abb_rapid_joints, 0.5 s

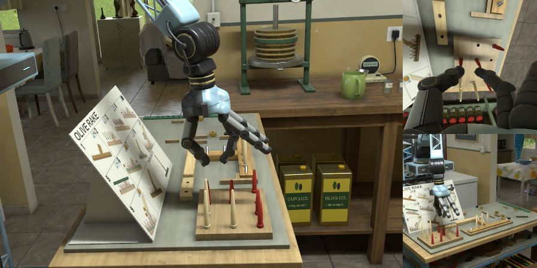R joints 14 51 -10 87 16 38 -34, 797 -260 154, 11 1 -99, 99 2 11, 22, tips 0 -24 176, 30 125 157, 0 22 178, -30 125 157. Torso joints 676. Base. Camera 835 -1228 565, -6 94 -34, 100 5 -5
MoveAbsJ [13.9,50.8,-9.7,87.4,16.3,37.7,-33.6], vmax, fine, tool0;
g_MoveTo 22.4;
Set_thumb [0.0,-24.1,176.0];
Set_index [30.3,124.9,156.8];
Set_middle [0.0,21.7,178.4];
Set_ring [-30.3,124.8,156.9];
Set_torso [675.8];
Set_base [0.0,0.0,0.0];

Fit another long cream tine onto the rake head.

MoveAbsJ [20.0,51.9,-8.8,85.4,15.8,38.5,-38.5], vmax, fine, tool0;
g_MoveTo 22.7;
Set_thumb [0.0,-24.7,176.1];
Set_index [30.3,124.8,156.9];
Set_middle [0.0,21.6,178.5];
Set_ring [-30.3,124.8,157.0];
